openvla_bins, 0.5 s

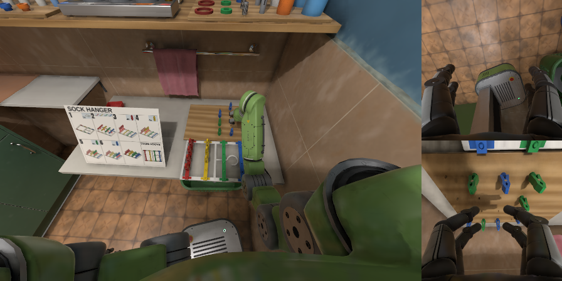R 153 -112 763, 1 9 100, -100 -4 1, 41, tips 19 -29 146, 18 29 147, -18 29 147, -18 -29 147. L -441 549 579, 0 58 82, 23 -79 56, 126, tips 18 74 147, 18 -74 147, -18 -74 147, -18 74 147. Base. Head -12 54. Camera 1474, 0 -58 -81

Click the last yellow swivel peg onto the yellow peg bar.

188 74 168 129 129 128 84 128 128 128 128 128 128 128 128 128 128 128 128 128 128 128 128 128 128 255 128 128 128 128 128 128 128 128 128 128 128 128 128 128 128 128 128
